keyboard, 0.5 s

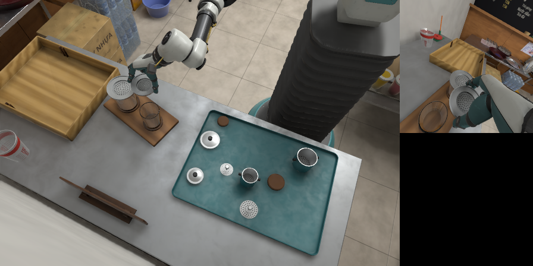R -193 779 585, -12 98 -18, -89 -3 45, 87, tips 16 2 126, 24 104 125, 0 105 126, -10 40 66, -22 39 60. Base. Camera 943, 0 89 45, 100 0 0

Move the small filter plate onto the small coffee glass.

> d42 f13 s22 k2 e6 j2 x15
